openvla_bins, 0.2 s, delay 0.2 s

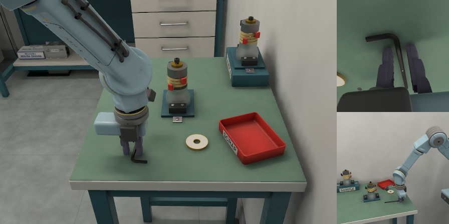R -69 82 717, 5 80 59, -99 -2 12, 18. Camera 504, -4 -80 -60

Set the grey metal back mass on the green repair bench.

128 123 125 128 128 128 64
